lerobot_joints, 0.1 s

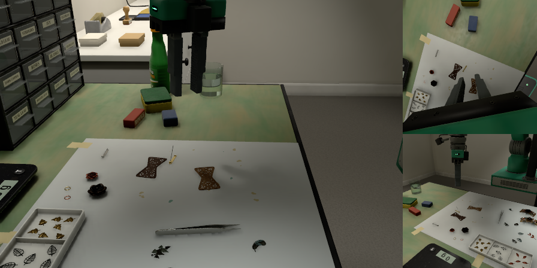R joints -77 22 19 69 0 67 42, 187 538 140, 1 7 -100, 57 -82 -5, 27. Torso joints 408. Camera -438 454 354, 90 9 -44, 9 -100 -2
{"j1.pos": -77.1, "j2.pos": 22.4, "j3.pos": 18.9, "j4.pos": 68.7, "j5.pos": 0.3, "j6.pos": 67.0, "j7.pos": 41.7, "grip.pos": 25, "t1.pos": 408.4}

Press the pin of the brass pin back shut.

{"j1.pos": -77.4, "j2.pos": 24.0, "j3.pos": 19.5, "j4.pos": 68.1, "j5.pos": 0.1, "j6.pos": 64.5, "j7.pos": 32.6, "grip.pos": 0, "t1.pos": 408.4}
